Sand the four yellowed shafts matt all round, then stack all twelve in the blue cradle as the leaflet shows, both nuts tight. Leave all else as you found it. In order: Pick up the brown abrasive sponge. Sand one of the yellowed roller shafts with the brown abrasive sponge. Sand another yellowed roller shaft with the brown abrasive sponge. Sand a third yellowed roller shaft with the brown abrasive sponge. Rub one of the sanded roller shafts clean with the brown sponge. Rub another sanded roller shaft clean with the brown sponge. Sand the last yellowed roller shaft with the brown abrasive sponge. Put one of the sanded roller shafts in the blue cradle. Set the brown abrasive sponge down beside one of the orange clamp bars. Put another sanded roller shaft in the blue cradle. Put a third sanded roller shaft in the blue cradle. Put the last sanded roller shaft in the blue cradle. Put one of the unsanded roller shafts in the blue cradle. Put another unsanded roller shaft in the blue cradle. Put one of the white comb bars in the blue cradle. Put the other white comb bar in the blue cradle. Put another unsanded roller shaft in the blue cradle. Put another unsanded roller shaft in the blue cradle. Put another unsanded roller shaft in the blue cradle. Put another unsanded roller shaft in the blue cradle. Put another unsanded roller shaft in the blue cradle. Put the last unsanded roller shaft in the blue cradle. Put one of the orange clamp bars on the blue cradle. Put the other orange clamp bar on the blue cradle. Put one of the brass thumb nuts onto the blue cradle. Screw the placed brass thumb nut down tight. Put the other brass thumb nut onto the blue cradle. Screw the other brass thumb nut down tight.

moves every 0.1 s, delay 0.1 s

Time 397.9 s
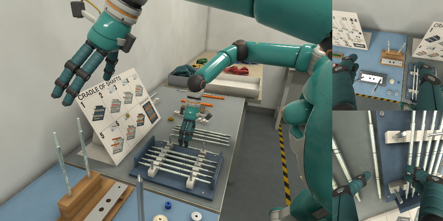C526 R527627438492598481463479409068t500456644i512541644m488541644e583547499 L462539352449585510526505596126t500575646i512426646m488426646e550506303

R530499533523496491500t500512486i500489487m500488487e498477495
R529501533523496491500t500510490i500490493m500490493e497482493
R523501526517497492500i500489498m500490497
R514500516511498495500i500488499m500489499
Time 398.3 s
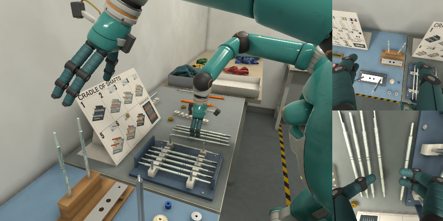C526 R538627451502600509467510406042t500469630i512528631m488528631e582540498 L462539352449585510526505596126t500575646i512426646m488426646e550506303

R507501508506499497500t500503500i500495500m500495500
Rt500505500i500495500m500495500
Rt500506500m500496500
Rt500506500
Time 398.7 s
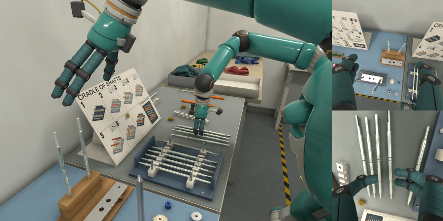C526 R540627454505598517469518406028t500475629i512519631m488520630e582539496 L462539352449585510526505596126t500575646i512426646m488426646e550506303

Rm500498500
Rt500504500
Rt500500499i500499500m500499500
Rt500503499i500496499m500496499
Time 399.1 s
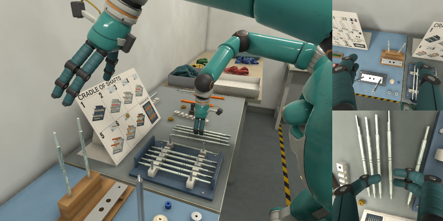C526 R540627454505598517469518406022t500479629i512518630m488518630e582539496 L462539352449585510526505596126t500575646i512426646m488426646e550506303

R500501500t500501500i500499500m500499500
R500504500t500504499i500497499m500497499
R500508500t500501501i500502501m500502501
R500516500
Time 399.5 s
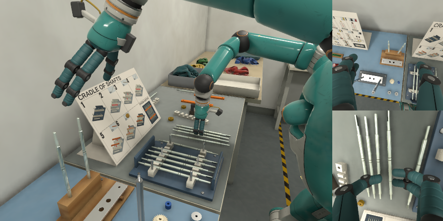C526 R540629454505598517469517406017t500482628i512516630m488516630e582540496 L462539352449585510526505596126t500575646i512426646m488426646e550506303

R500522500
R500523501i500501500
R500520501
R499516499
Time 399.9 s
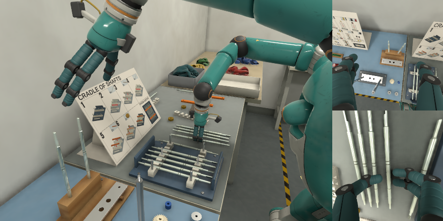C526 R540638454506598517469517407020t500481630i512518631m488518631e580546495 L462539352449585510526505596126t500575646i512426646m488426646e550506303

R499512497
R498507495499500501500
R497503493497500501500e499500498
R498502492493500502500m500501500
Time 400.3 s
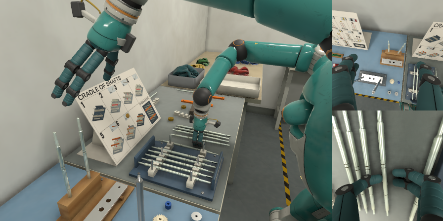C526 R539641452505599514469515406019t500481630i512517630m488517630e580548494 L462539352449585510526505596126t500575646i512426646m488426646e550506303

R499503494490500504500
R499504497490500504500
R499503498493500502500m500502501
R500502499496500501500i500502502
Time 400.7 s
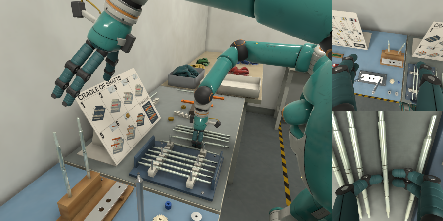C526 R539642450500600502468502405018t500481629i512516629m488517630e583549499 L462539352449585510526505596126t500575646i512426646m488426646e550506303

R500502499i500503502
Rm500502501
Rt500504500i500498501m500497501
Rt500505501i500496501m500496501
hold
